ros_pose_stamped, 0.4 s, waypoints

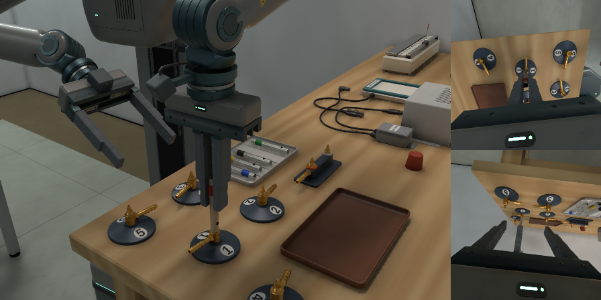R 499 398 115, 15 85 -50, -98 17 0, 104. L 548 571 92, 0 0 -100, -5 -100 0, 12. Camera 1003 866 446, -76 -46 -45, -51 86 -1
right_pose: {position: {x: 0.4988, y: 0.3982, z: 0.1154}, orientation: {x: -0.555, y: 0.664, z: 0.323, w: 0.383}}
right_gripper: {position: 0.1040}
left_pose: {position: {x: 0.5478, y: 0.5710, z: 0.0920}, orientation: {x: 1.000, y: -0.027, z: 0.002, w: 0.001}}
left_gripper: {position: 0.0123}

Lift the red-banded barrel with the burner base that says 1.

right_pose: {position: {x: 0.4988, y: 0.3981, z: 0.1154}, orientation: {x: -0.555, y: 0.664, z: 0.323, w: 0.383}}
left_pose: {position: {x: 0.5457, y: 0.5627, z: 0.1327}, orientation: {x: 0.999, y: 0.041, z: 0.003, w: -0.002}}
left_gripper: {position: 0.0000}
